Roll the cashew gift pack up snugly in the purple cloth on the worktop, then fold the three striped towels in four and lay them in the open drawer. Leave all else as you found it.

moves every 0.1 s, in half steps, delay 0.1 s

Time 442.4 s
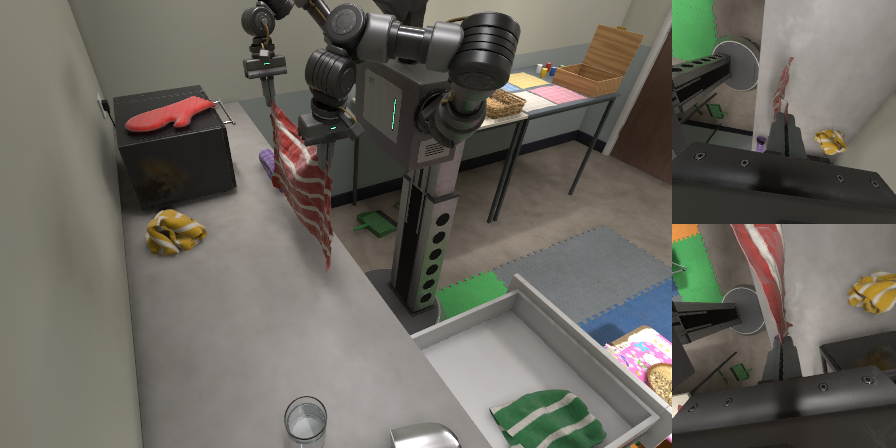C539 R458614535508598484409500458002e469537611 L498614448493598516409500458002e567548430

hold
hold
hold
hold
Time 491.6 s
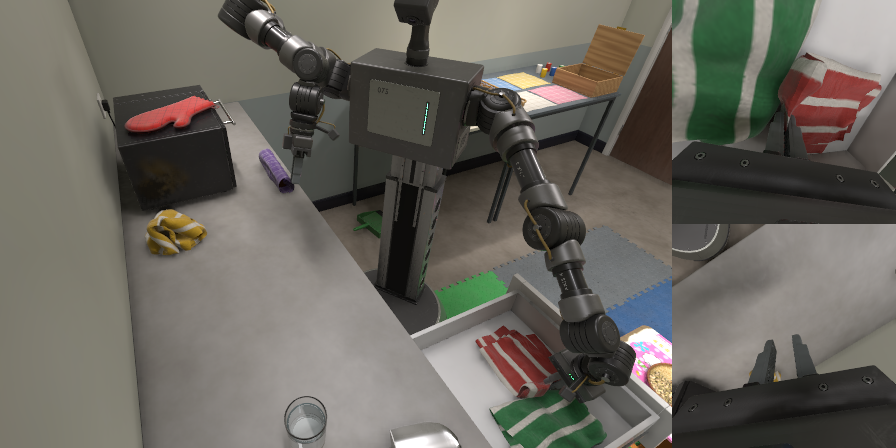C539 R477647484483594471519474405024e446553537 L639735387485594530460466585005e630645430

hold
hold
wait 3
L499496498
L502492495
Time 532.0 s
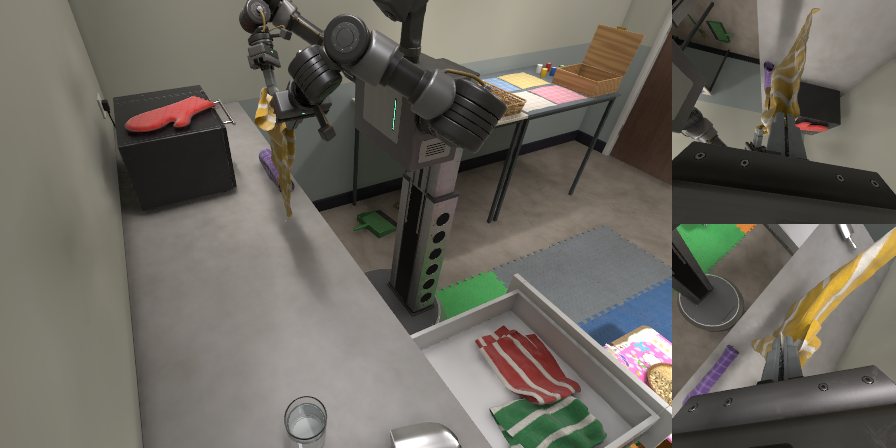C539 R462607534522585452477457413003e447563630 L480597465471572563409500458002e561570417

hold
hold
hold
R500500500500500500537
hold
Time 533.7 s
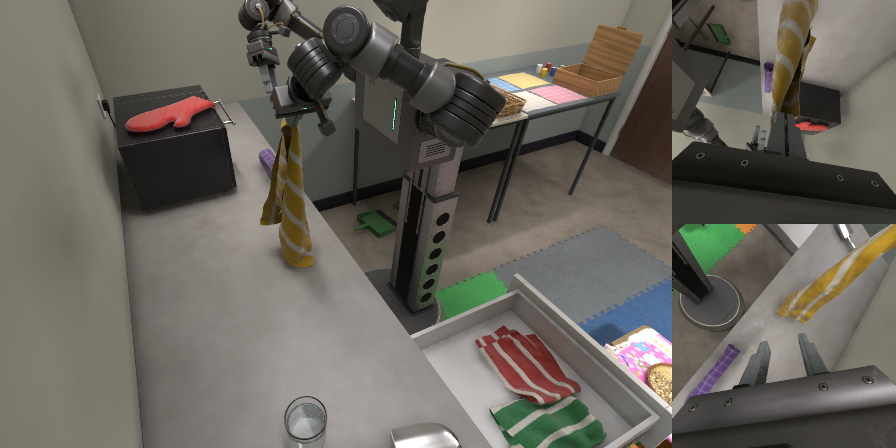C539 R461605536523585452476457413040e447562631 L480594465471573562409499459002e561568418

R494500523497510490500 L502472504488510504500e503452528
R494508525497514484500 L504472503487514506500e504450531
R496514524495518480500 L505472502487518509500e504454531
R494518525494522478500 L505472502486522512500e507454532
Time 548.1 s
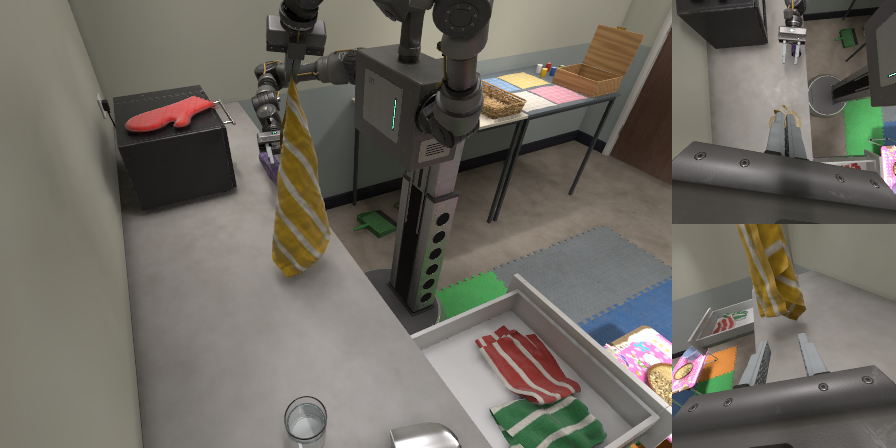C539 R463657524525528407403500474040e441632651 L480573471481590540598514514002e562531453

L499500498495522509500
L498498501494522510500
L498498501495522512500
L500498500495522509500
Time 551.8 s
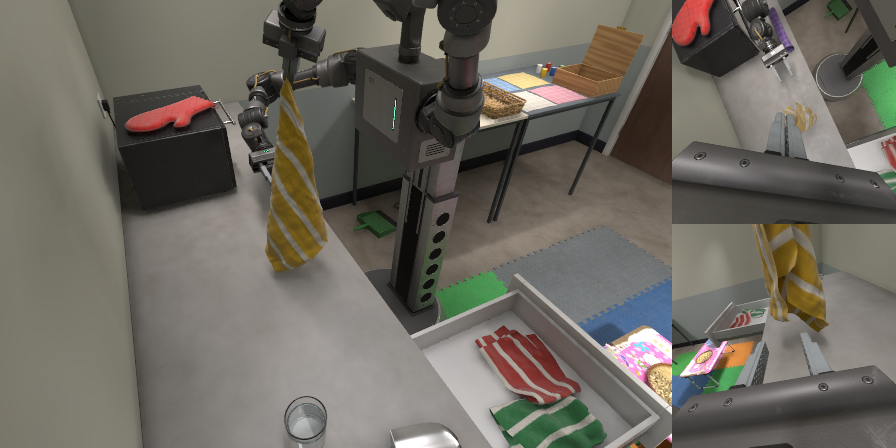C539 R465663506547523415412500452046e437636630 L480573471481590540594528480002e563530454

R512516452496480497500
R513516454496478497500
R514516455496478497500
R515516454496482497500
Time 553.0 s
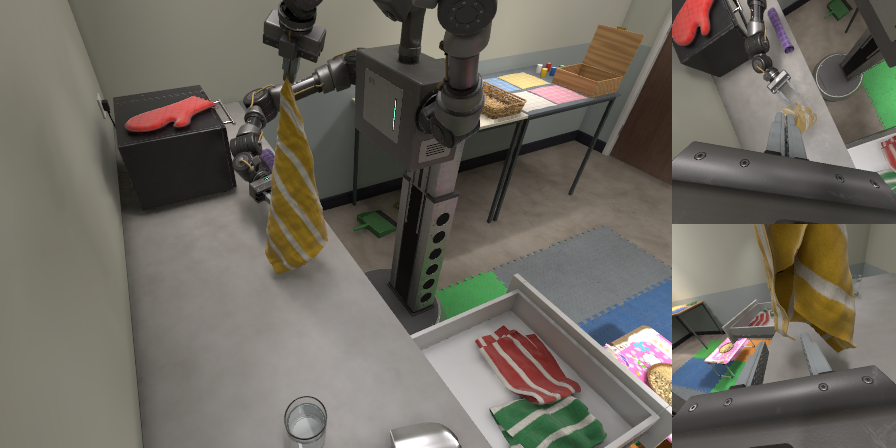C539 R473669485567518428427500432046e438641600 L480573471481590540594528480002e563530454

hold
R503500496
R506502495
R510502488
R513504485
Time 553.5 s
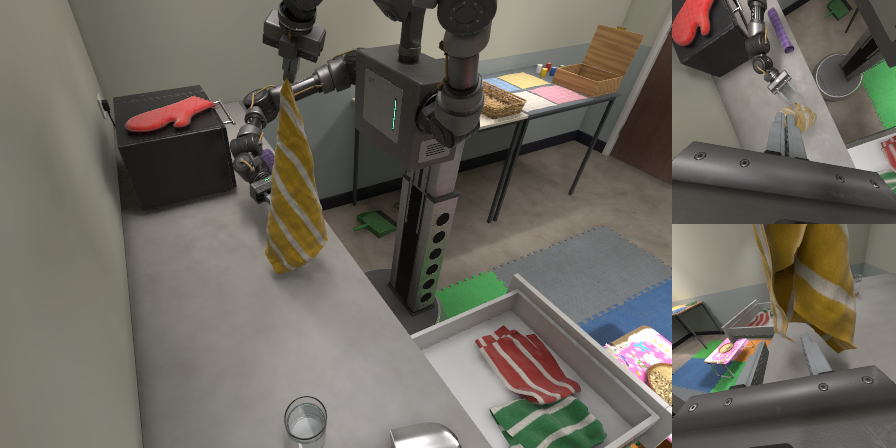C539 R474670484567518428427500432046e439641599 L480573471481590540594528480002e563530454

R516504479
R518506478
R518506478
R516506483
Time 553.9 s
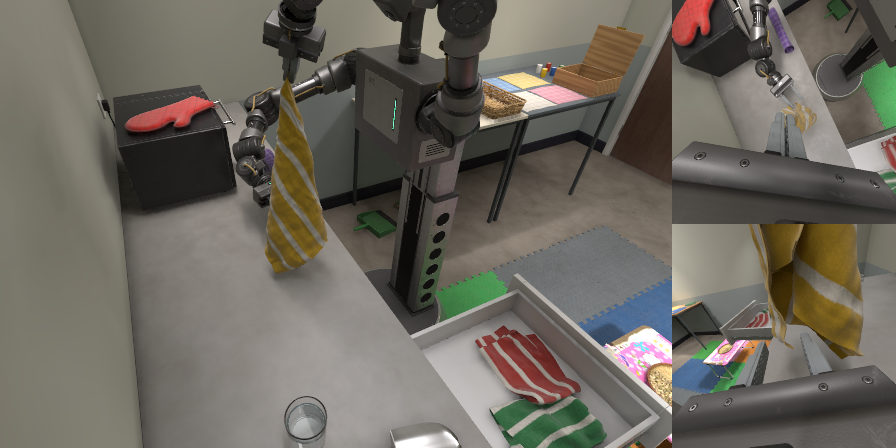C539 R477670481567518428427500432046e440642595 L480573471481590540594528480002e563530454

R512504488
R507502492
R504500494
R501500497
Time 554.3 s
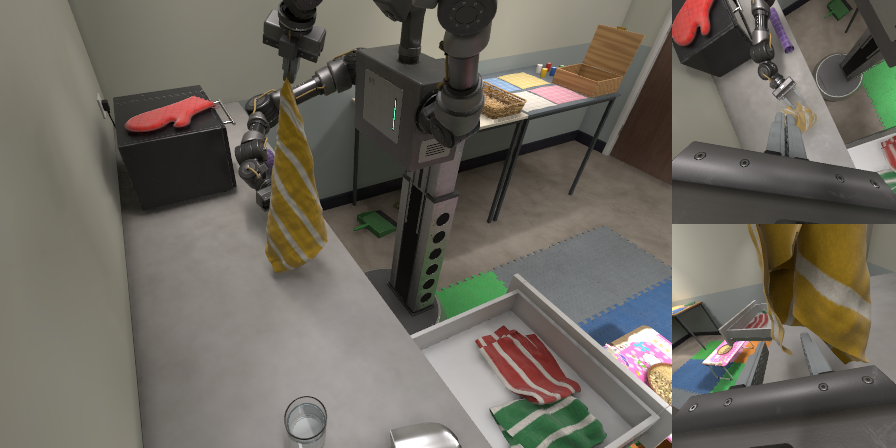C539 R479671478567518428427500432046e441643592 L480573471481590540594528480002e563530454

hold
hold
R501500502500500500492
hold
hold
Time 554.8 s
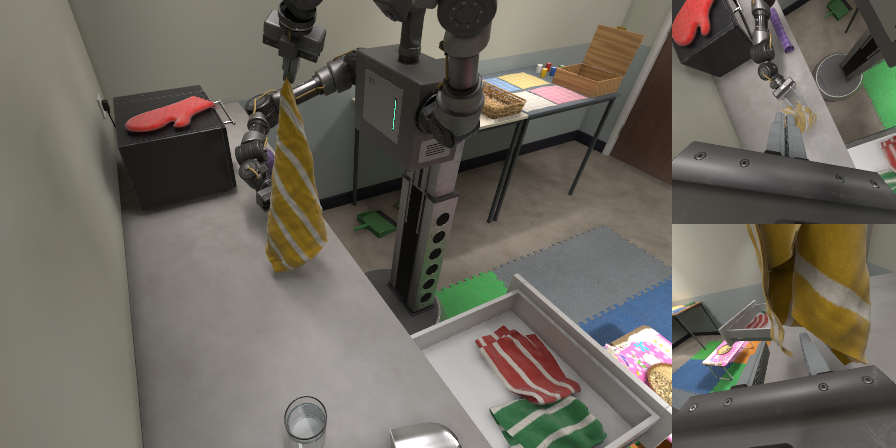C539 R480671477567518428427500432038e441643592 L480573471481590540594528480002e563530454

R500500500500500500492
hold
R500500500500500500492
hold
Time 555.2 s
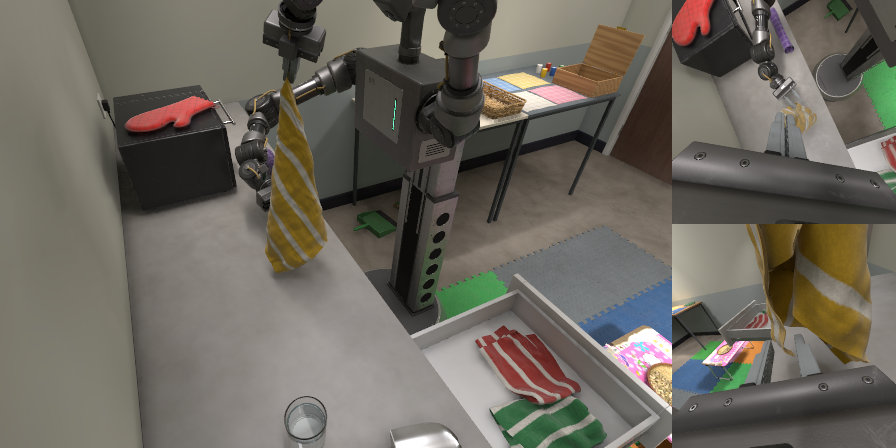C539 R479671477567518428427500432023e441643592 L480573471481590540594528480002e563530454

R500500500500500500492
hold
R500498500500500500494
hold
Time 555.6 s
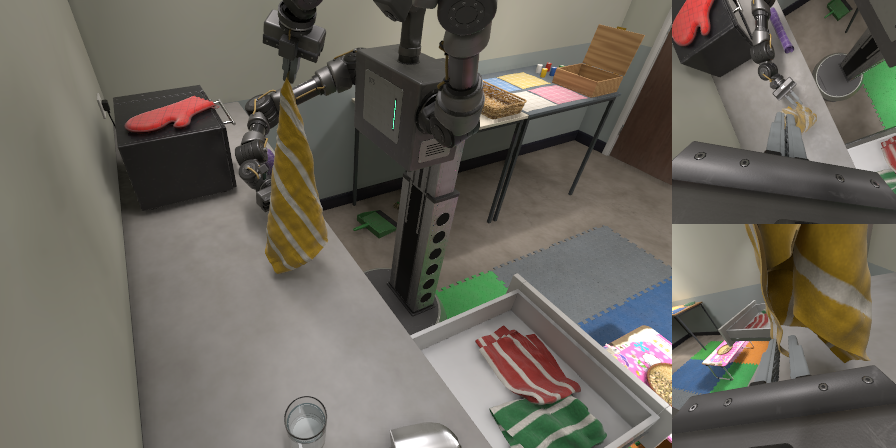C539 R479671477567518428427500432014e441643592 L480573471481590540594528480002e563530454

R500498500500500500497
hold
hold
hold
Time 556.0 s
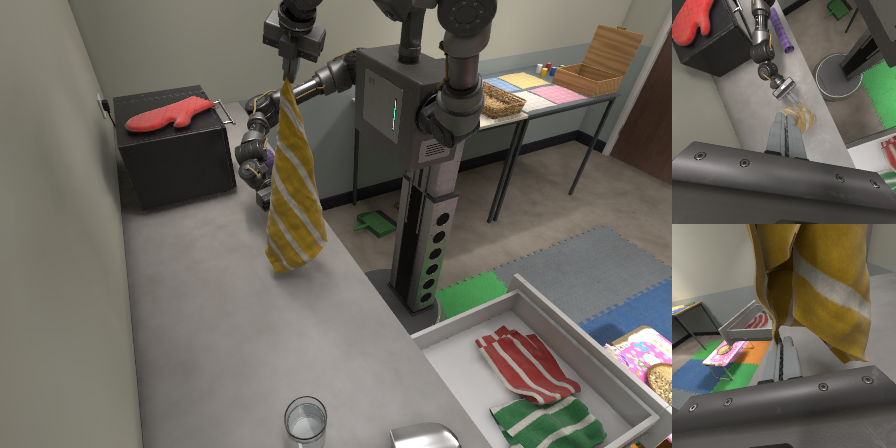C539 R479671477567518428427500432002e441643592 L480573471481590540594528480002e563530454

R501500502500500500497
hold
hold
R500500500
hold
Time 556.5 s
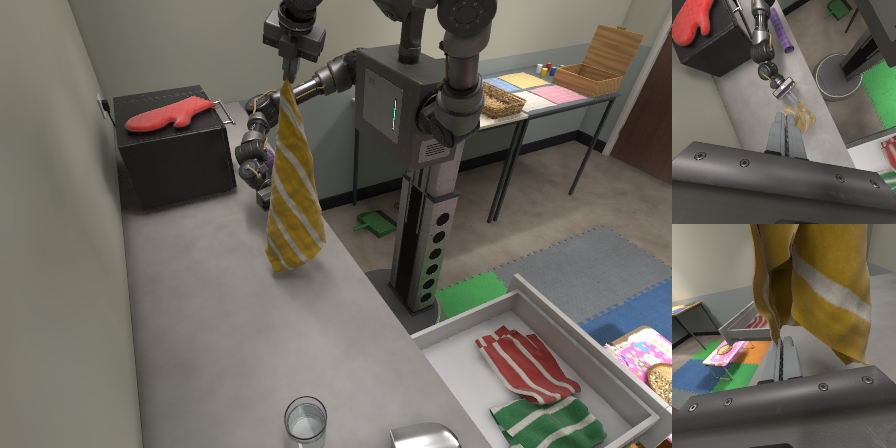C539 R479671478567518428427500432002e441643592 L480573471481590540594528480002e563530454

hold
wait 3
R501498502500502500500 L500500500501496497500
R502496504 L501500497503492496500
R501492506501506502500 L503500496504486494500
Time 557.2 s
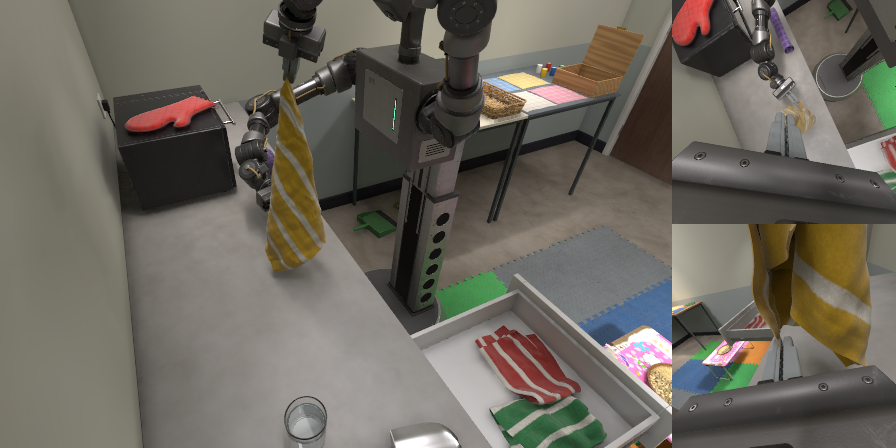C539 R480671478567518428427500432002e441643592 L480573471481590540594528481002e563530454

R503490510503506501500e492490520 L504502496505480491500
R502486513503508501500 L506502495505474488500
R503484514503510501500 L505502493505470487500
R503484514504510503500 L505502493506468486500e491506495
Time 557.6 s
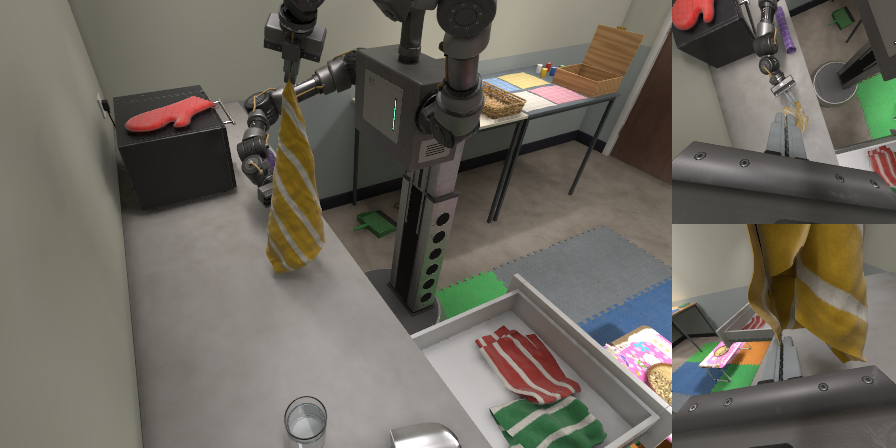C539 R480670479564519426424500435002e440642596 L480574470481590540597524492002e563531453

R503484516504510503500 L505504493506466486500e488508490
R501484515504512503500 L507504492506466486500
R503484514504512503500 L506504490505466484500
R503484514504510503500 L507502492507468483500
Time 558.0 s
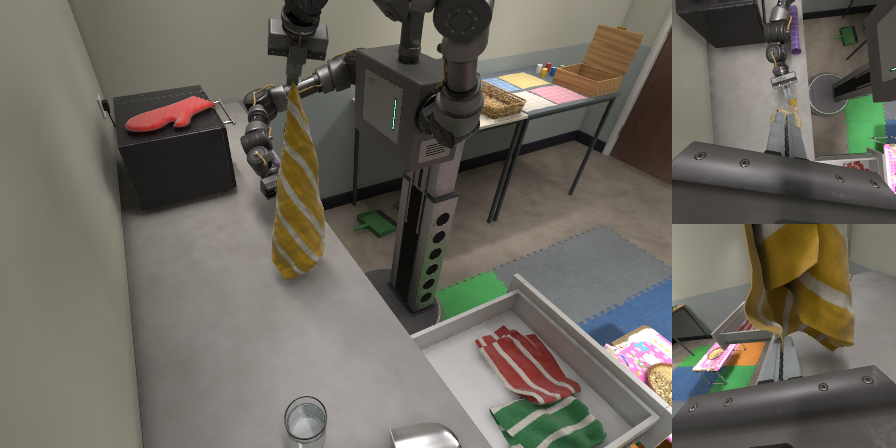C539 R480667482558522422420501440002e438641601 L481574469481590540598514515002e562532452

R503482514503510501500 L505502493508468485500
R503484514503510501500 L505502493506468486500
R503484514504512503500 L506502490506466486500
R503484514504512503500 L507504492506466486500
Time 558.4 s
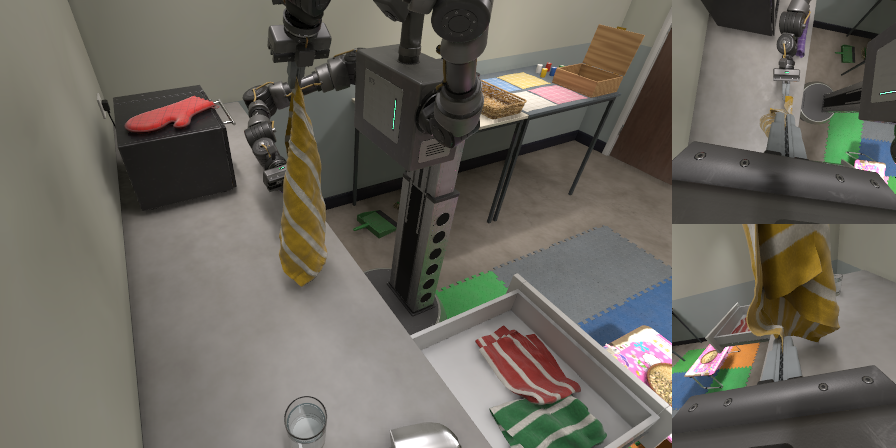C539 R481663485551524418415501447002e437640605 L483575467482590540592501539002e561533451

R501484515504510503500 L507504492506466486500
R502484517504508503500 L507504492506466486500
R498482519506506504500 L507504492506468486500
R496482520507504505500 L506506490508468485500
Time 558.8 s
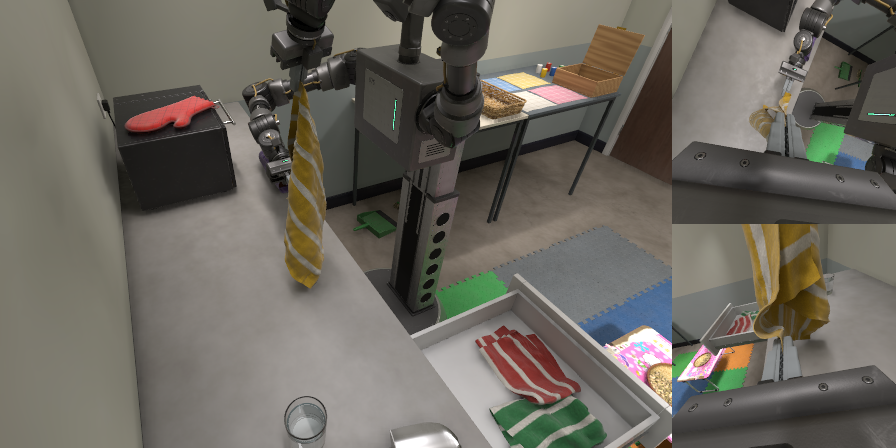C539 R481660488545528415412500453002e436638609 L484576465481590540580490560002e561534449

R495480521509502505500 L508508489508466485500e506504490
R492480520509502505500 L510508488506466486500e511502490
R493478521511502504500 L511508490506468486500e513502491
R493480521511502504500 L511508490506468486500e509504491
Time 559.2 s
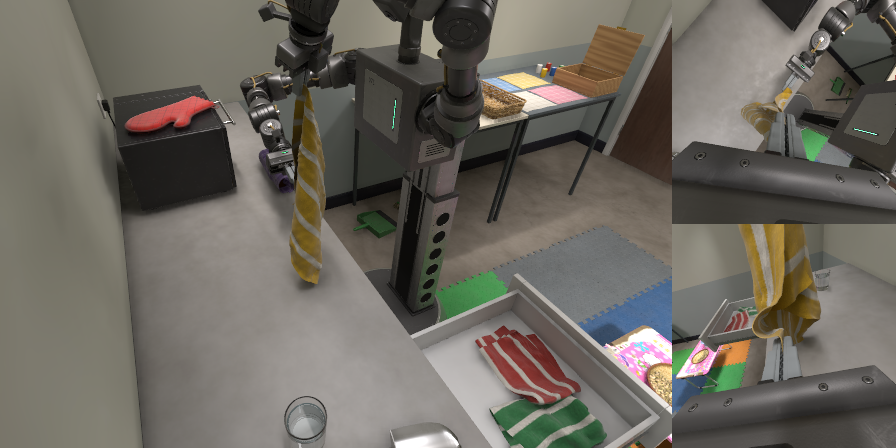C539 R480656492542534416411500455002e434632612 L485577463481590540562479575002e562535447

R493480521509502505500 L509508491506466486500e509504491
R491480522510502506500 L508508489506466486500e509502491
R491480522510500506500 L508508489508468485500e507504492
R491480522511500504500 L510508488508468485500e504506489
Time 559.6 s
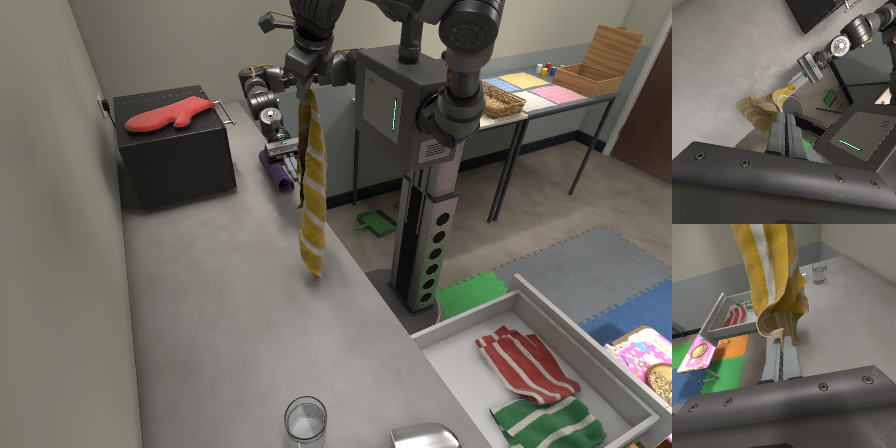C539 R478652496540541418410500457002e433624614 L487579461481590540541471586002e564536445

R493480521511502504500 L511508490505466484500e506506490
R493478521509502505500 L509508491505466484500e509502491
R491478522510502506500 L509508491506466486500e509504491
R491480522510500506500 L508508489506466486500e507508488
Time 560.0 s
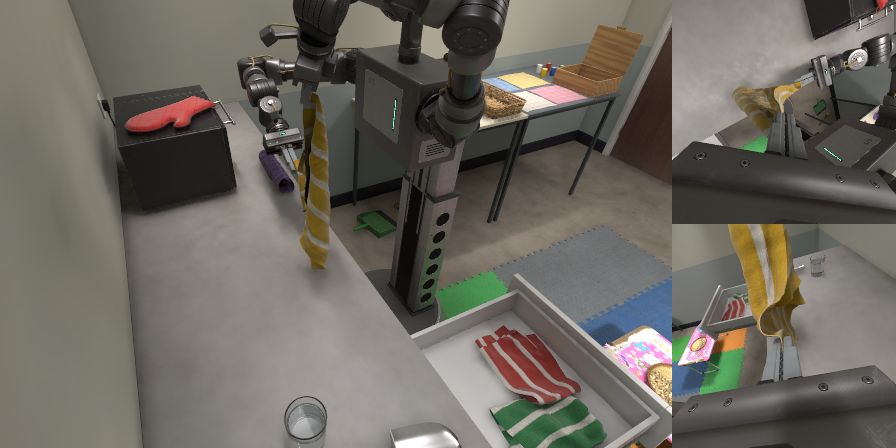C539 R477648501538547420410500457002e432616616 L489581459482590540517463591002e565537443

R493480521511500504500 L508510489506468486500e506508490
R495488513 L505506493505480491500
R498496505503502501500
L500500500
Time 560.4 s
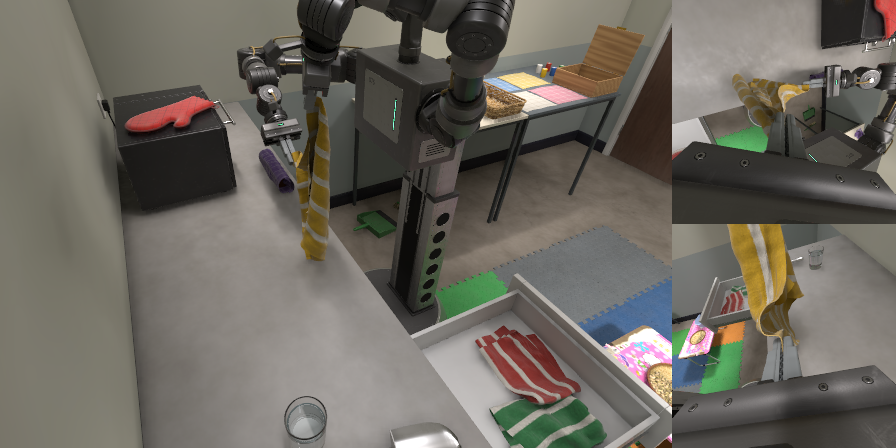C539 R475644505536553424409501457002e432609618 L491582457481590540495459591002e567538441

hold
hold
R495492507505500502500 L504506496501486493500
R492484515509500505500 L507512492503474487500e507504492
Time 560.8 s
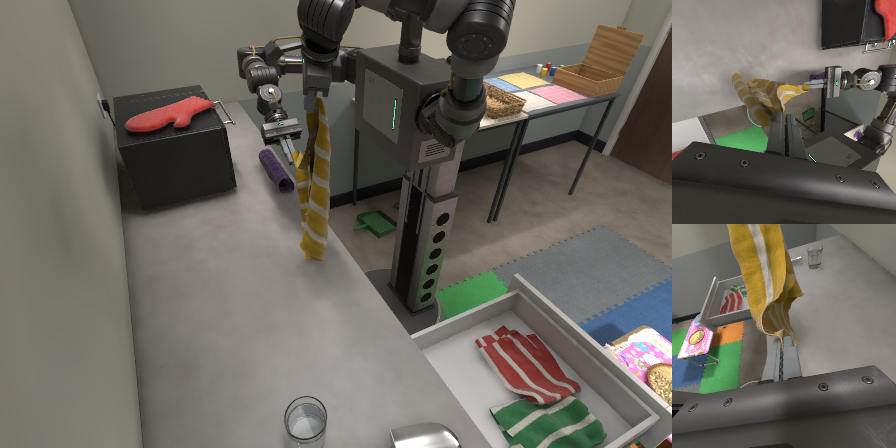C539 R475644505536553423409500458002e432609618 L491582457481590540495459591002e567538441

R488478521512500507500 L508518489504466485500e513506489
R490480521514500506500 L511518490502466486500
R490480521514500506500 L511520490502466486500
R490480521514500506500 L508520489502466486500
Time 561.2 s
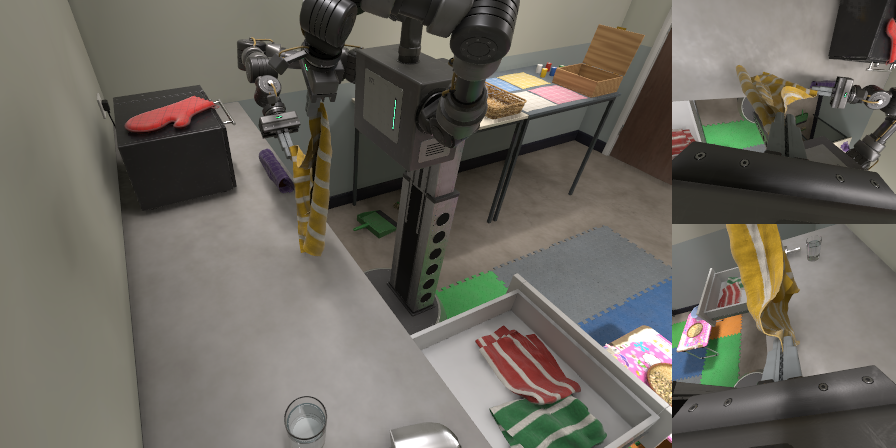C539 R473641508534560428409500458002e433601619 L492586455482591537473459587002e568539439

R488480521514500506500 L508520489504466485500e508508489
R487480520514500506500 L508520489504466485500e511504495
R490480521514500506500 L511518490502466486500e510504493
R490480521514500506500 L511518490502466486500e505508491
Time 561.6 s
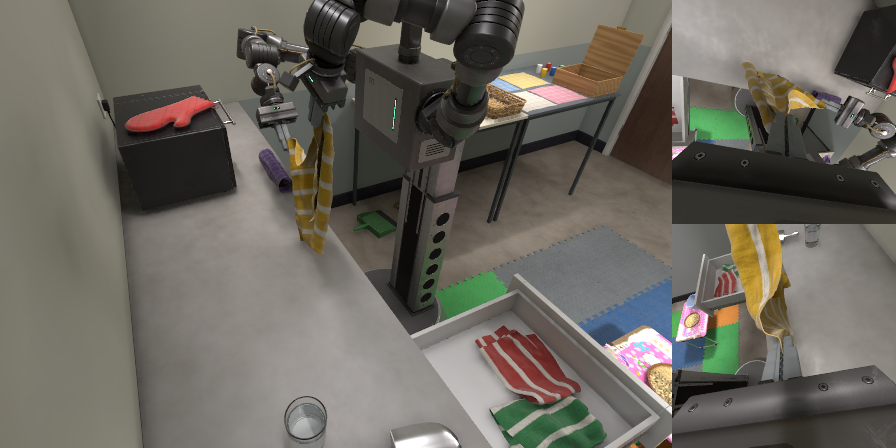C539 R471637512531568434409500458002e434593619 L494590453483592535449461577002e570541437

R490480521514500506500 L510518488502466486500
R487480520512500507500 L508520489504466485500
R487480520512500507500 L508520489502466486500e504506494
R488480521514500506500 L509522491502466486500e507502496
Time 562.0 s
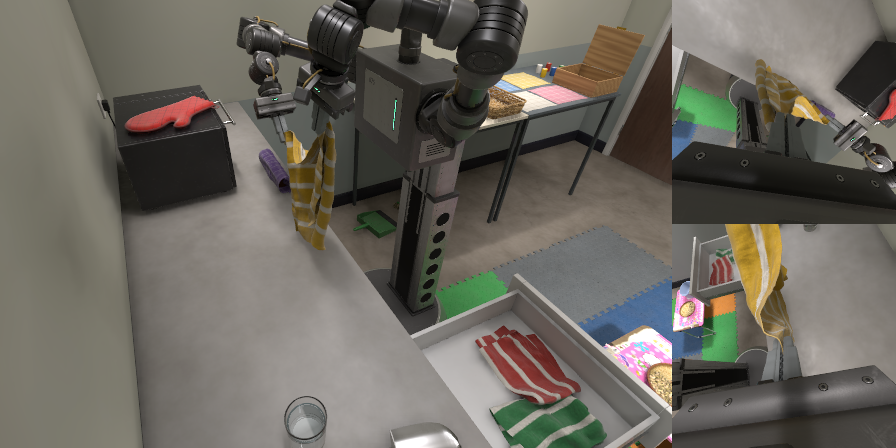C539 R469633516528576441409500458002e436585619 L496593450484593533429466562002e570543435

R490480521514500506500 L509520491502466486500e507502496
R491478518514500506500 L507520492501466488500
R491480518515500508500 L505522493501464488500
R491482518517502507500 L504522494498466487500
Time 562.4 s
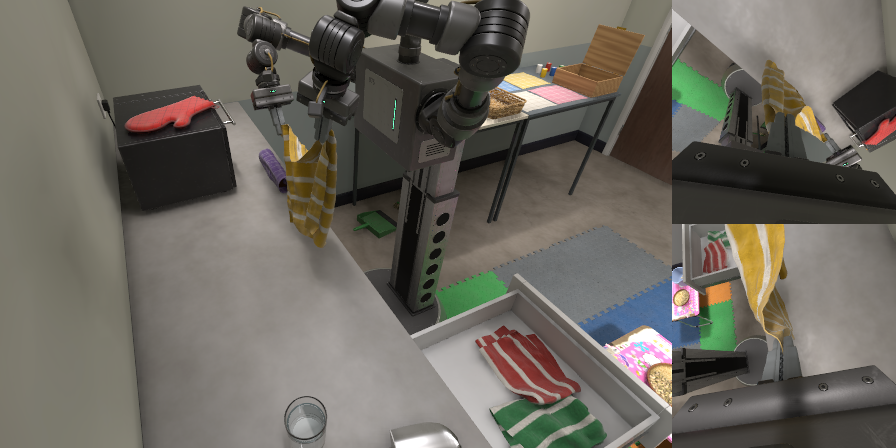C539 R466629520524582448409500458002e438578618 L497598449485594530414473543002e572544433

R490482516517502507500 L504522494498466487500
R490480516515500508500e521456488 L504522496499466489500
R490480516515500508500e522456489 L505522497499464489500
R493480517515500508500 L504522496499464489500
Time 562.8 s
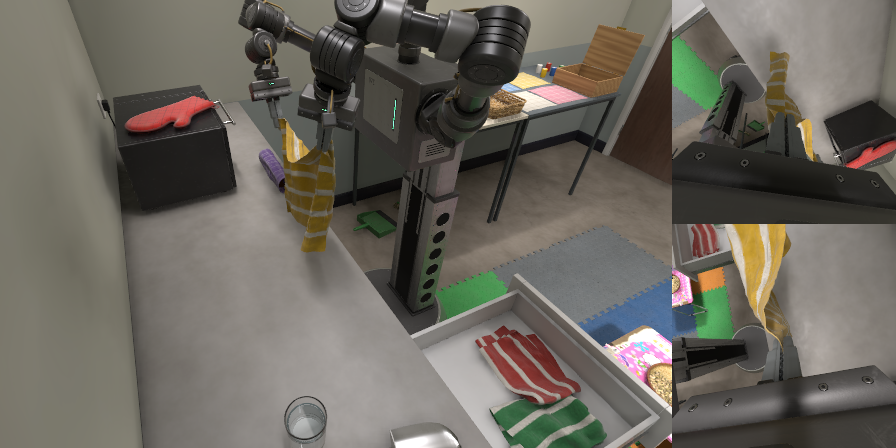C539 R464625524520588457409500458002e442570615 L498602447486596526404481521002e571547431

R493480517517500507500 L506522495499466489500
R490480516516500505500 L504522494499466489500e500500500
R490480516517500507500 L504524496496464488500e502492508
R491480518515500508500e531456487 L504522496496464488500e498494505
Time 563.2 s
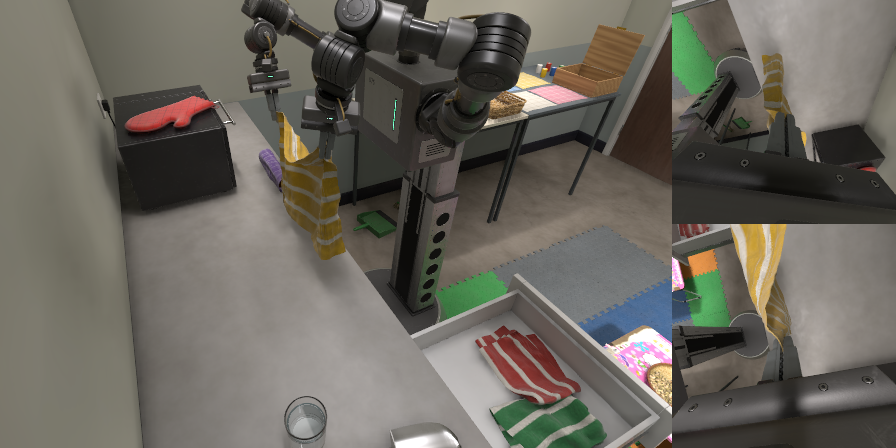C539 R463622527516593466409500458002e446562612 L499606446487597523401487500002e571548430

R491480518515500508500e536452487 L505520497499466489500e495502498
R491480518515502508500e536454487 L506520495499466489500
R493482512514502506500e533460486 L504520496498470492500
R494484510512500505500e530464489 L504518496498474492500
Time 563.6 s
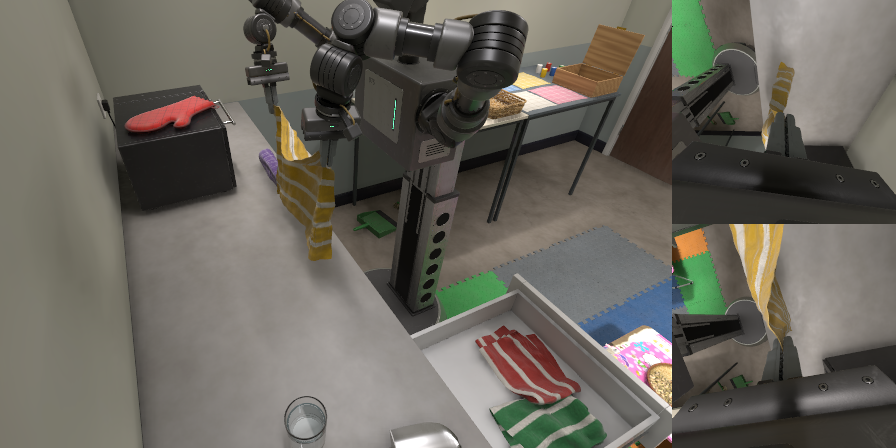C539 R461617531510597477409500458002e452553609 L500611445490598518404496473002e570548430

R494488510509500505500e525470492 L503514496499480494500
R495492509506500504500e521478497 L502508499500486496500
R498496505e513488498 L501504502501492497500
L501500502
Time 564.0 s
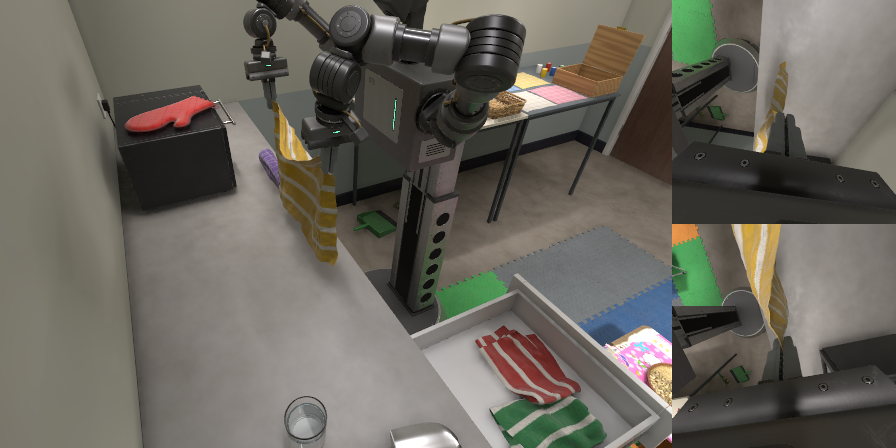C539 R459615532507598484409500458002e458547608 L500614445492598516409499459002e569549429

hold
hold
hold
hold
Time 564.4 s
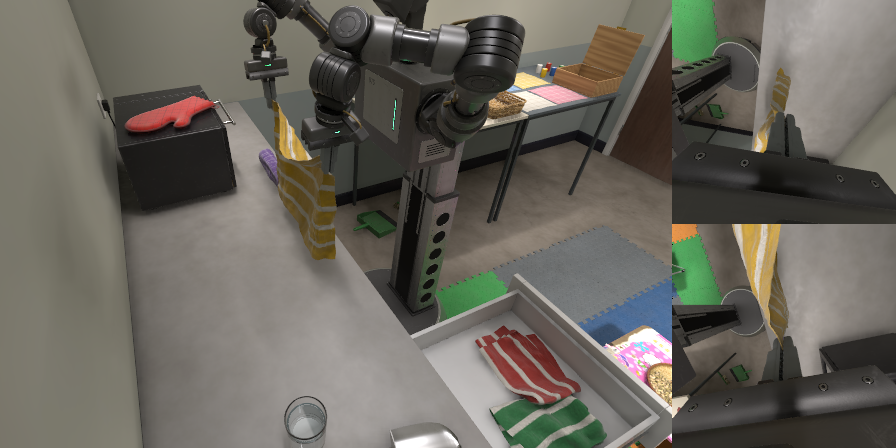C539 R459614533507599484409500458002e458546608 L500614445493598516409500458002e569549429

hold
hold
hold
hold
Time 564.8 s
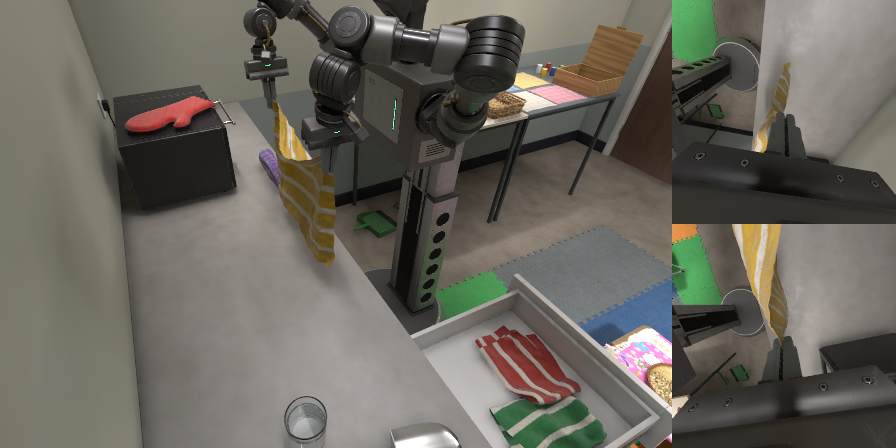C539 R459614533507599484409500458002e458546608 L500614445493598516409500458002e569549429

hold
L500500500
hold
hold
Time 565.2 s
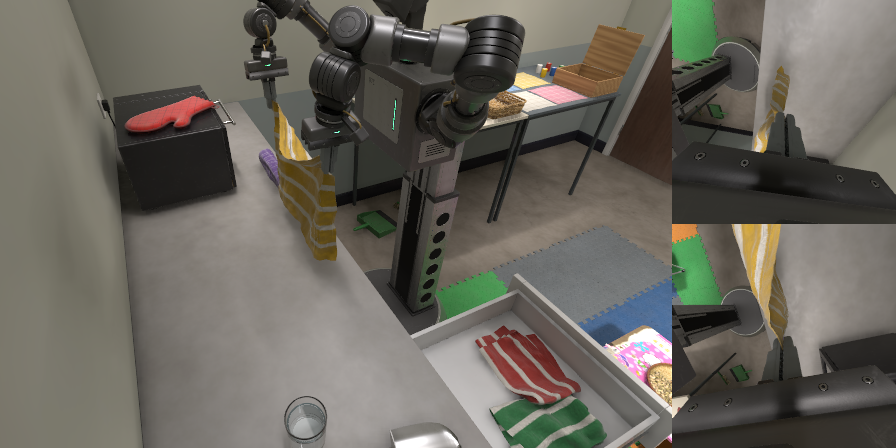C539 R459615533507599484409500458002e458546608 L500614445493598516409500458002e569549429

hold
hold
hold
hold
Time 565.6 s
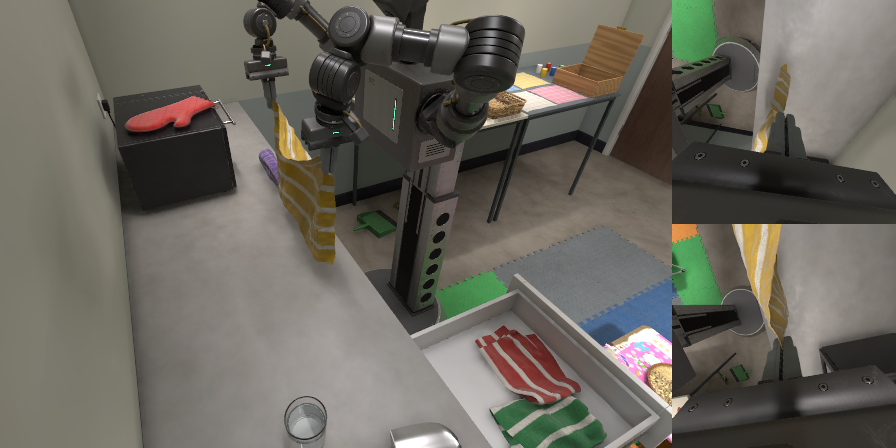C539 R459615533507599484409500458002e458546608 L500614445493598516409500458002e569549429

hold
hold
hold
hold
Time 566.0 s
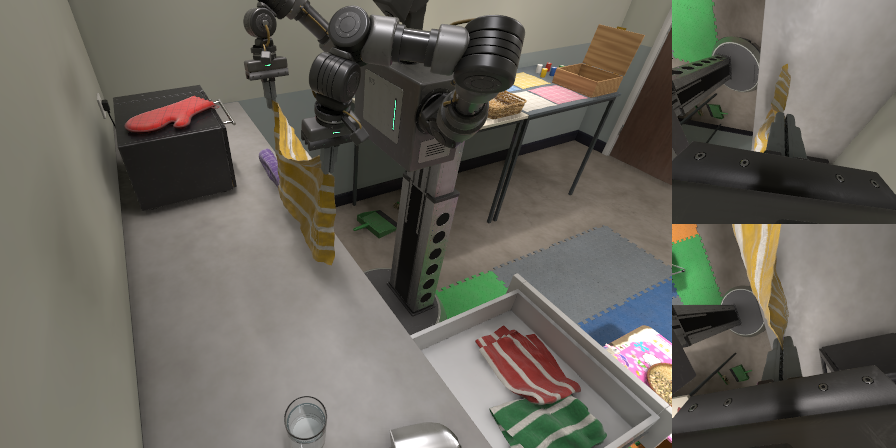C539 R459615533507599484409500458002e458546608 L500614445493598516409500458002e569549429

hold
hold
hold
hold
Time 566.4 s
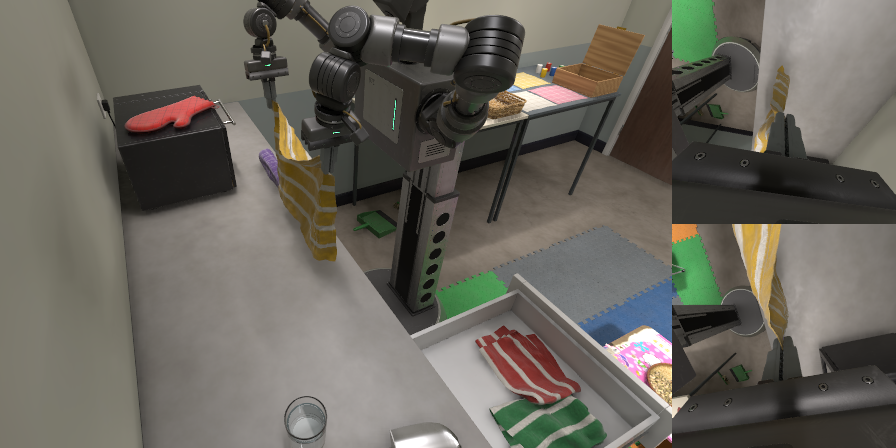C539 R459615533507599484409500458002e458546608 L500614445493598516409500458002e569549429

hold
hold
hold
hold
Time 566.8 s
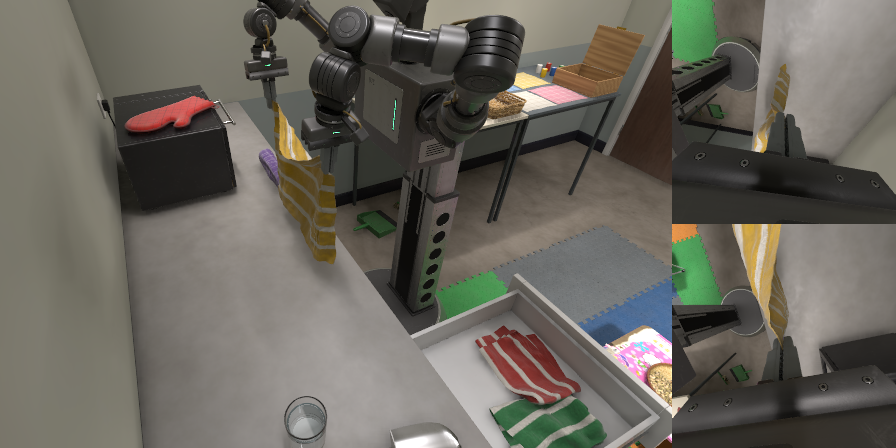C539 R459615533507599484409500458002e458546608 L500614445493598516409500458002e569549429

hold
hold
R507500505502500499500 L510500502499500498500
R516502510 L518502505
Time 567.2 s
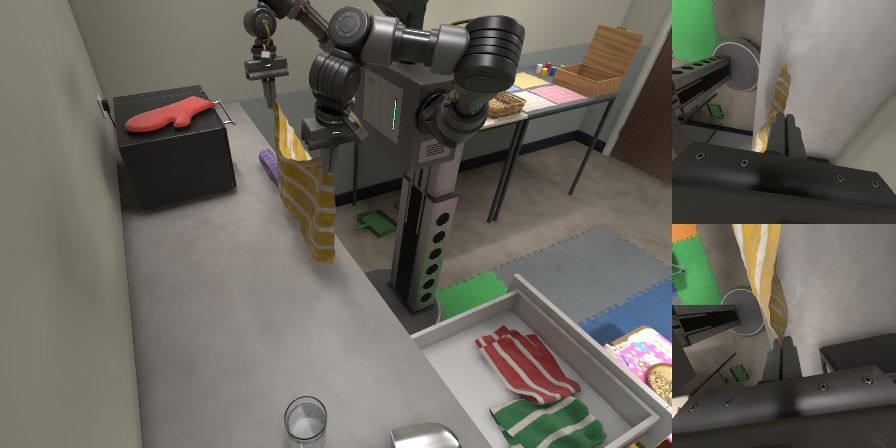C539 R459615533507599484409500458002e458546608 L500614445493598516409500458002e569549429

R528504515504500498500 L531504509498500496500
R538504519504500498500 L541504511498500496500
R550506524505500497500 L554506514497500495500
R556506528505500497500 L563508516499500494500
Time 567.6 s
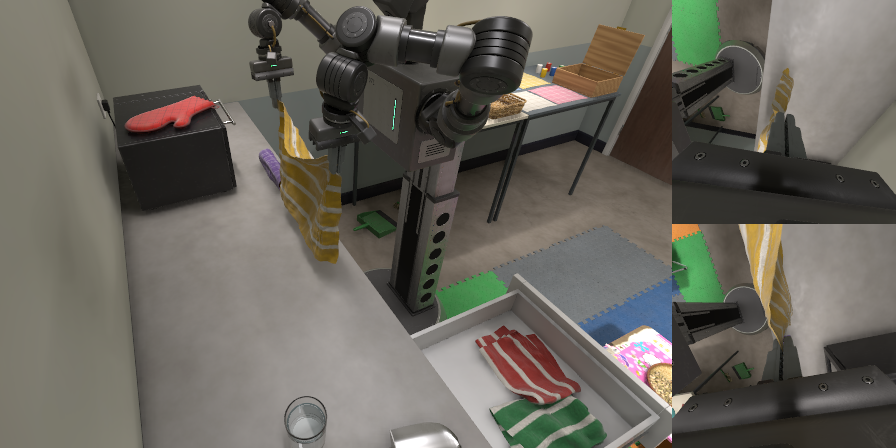C539 R464615535508599486409501458002e458546609 L506615446494599515409501458002e573550428

R560508531507500496500 L569508517498500492500
R562508532508500498500e506492508 L569508517498502492500e544502494
R562510532508498498500e507492505 L569508517496502493500
R561508533507498496500e504494504 L567508518496500493500
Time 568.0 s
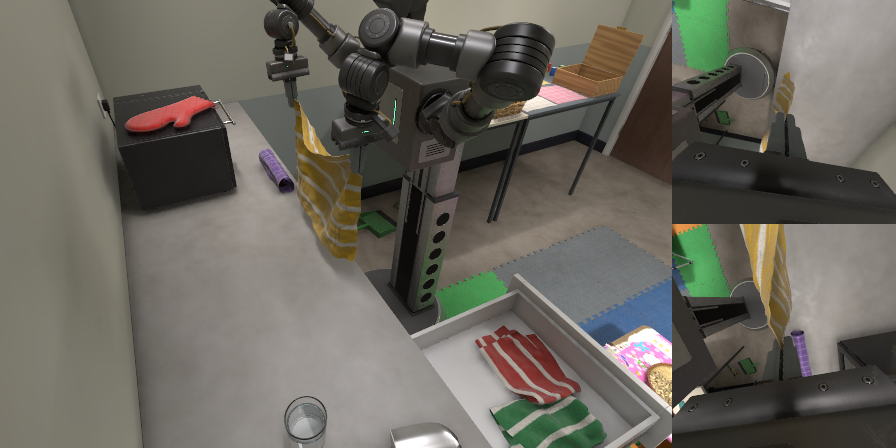C539 R476617541509599491409504458002e459546611 L518617449499599513409504458002e581551426

R562508532507500496500e502498504 L569508517498500492500
R559510529507500496500e503498501 L563510516498500492500
R551518526507500496500 L556518515498500492500
R539528521507500496500 L546530511498500492500
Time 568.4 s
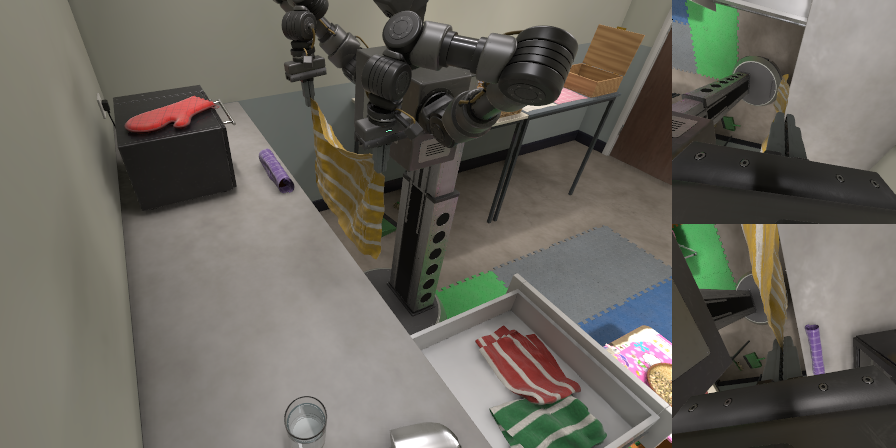C539 R488619547510599495410507458002e460545612 L532619452503599511409508459002e590553425

R524546513504500496500 L528546506
R512560505503500496500 L511560504500500496500
R503568501503500496500 L503566501500500496500
R500568500 L500568500e481526480
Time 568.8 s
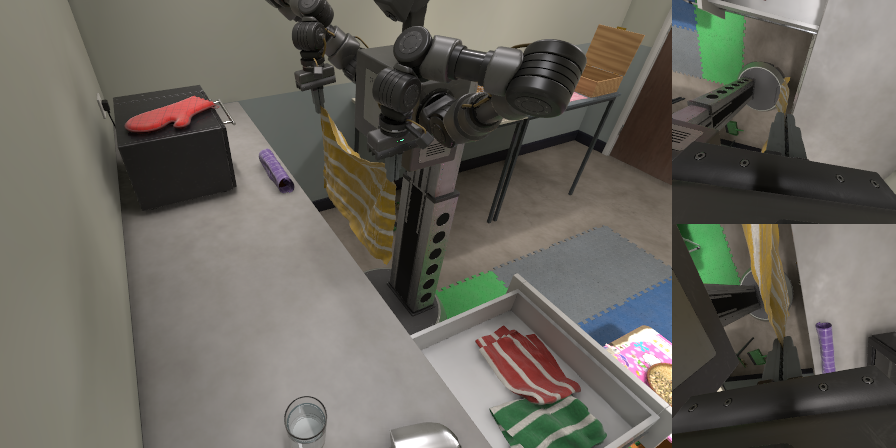C539 R494627550512599499410511458002e456549608 L539627454507599510410511459002e592558422

R501568502503500496500 L501568502501500497500e482526482
R504566503 L504566503501500497500e478526482
R495558498502500499500 L495558498e472524485
R480546492502500499500 L480546492499500498500
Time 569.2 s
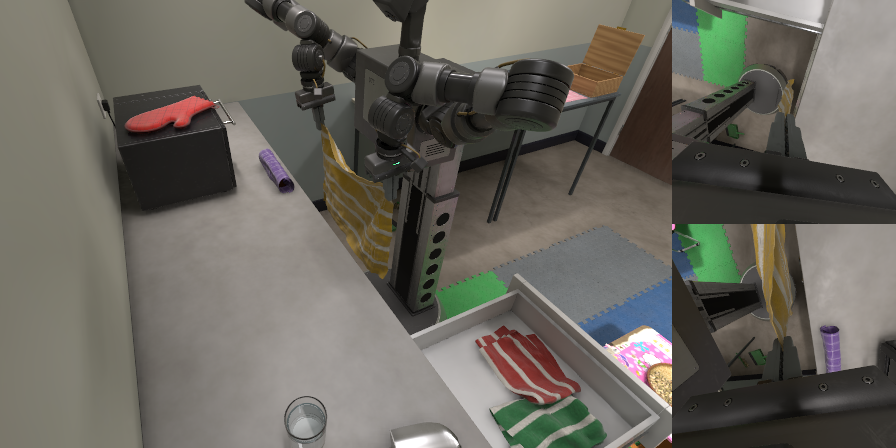C539 R494639550514599501410513458002e451557602 L539639454509599511410513459002e587563418

R463532483 L462530481
R446518477 L447518475
R438510473e496510497 L439510472
R438508473501500502500 L438508473
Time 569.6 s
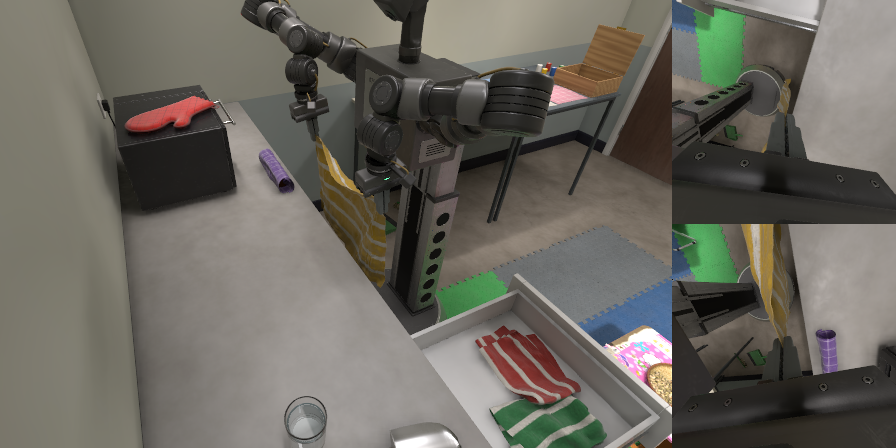C539 R488648547515599502410514458002e447562599 L532648451511599511410514459002e580565416

R439508472 L438508473497500499500
R439508472501500502500 L439508472e446492513
R438510470 L439510472e451494513
R438512473 L439510472e453498512
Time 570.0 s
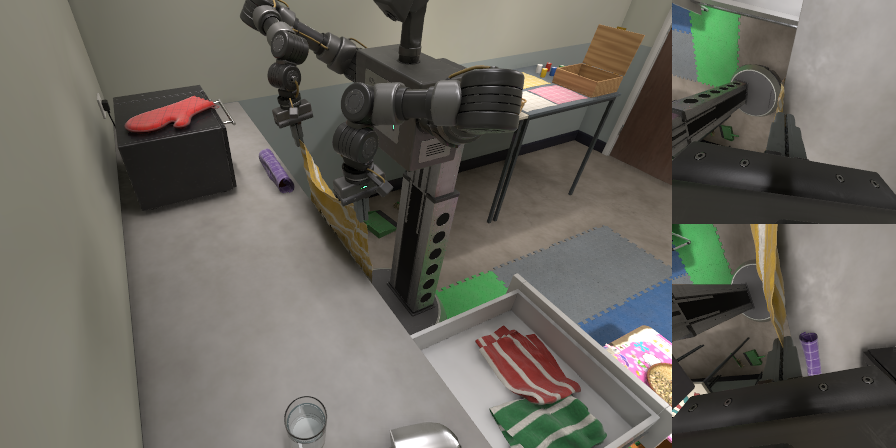C539 R475650541515599502411514458002e447564598 L520650445512599510410515459002e569565418

R440518474499500503500 L439516472499500503500e453504508
R442522473500500504500 L442522473497500504500
R444526472 L445526474497500504500
R442526473498502505500 L444528472497500504500
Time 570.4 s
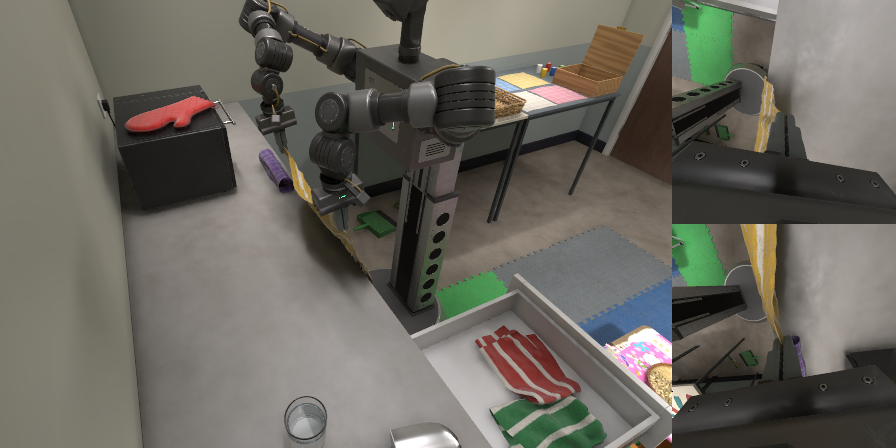C539 R463653536514599502410513458002e446567594 L508653440511599509410513459002e559565420

R443528475 L442526473497500504500
R443526475497500504500 L443526475497500504500
R443526475 L443526475
R445526474499500503500 L443526475499500503500
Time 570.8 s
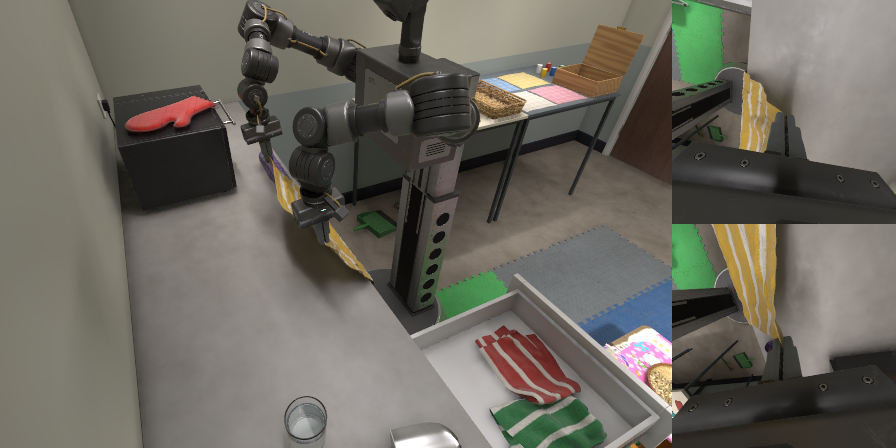C539 R453658531511599502410511458002e445571590 L498658435509599508410511459002e549569422

R444528472e505518469 L442528473499500503500e453534508
R444528472e506520466 L445528474
R443526475499500503500e506522466 L445528474
R443526475e506524463 L443526475499500503500
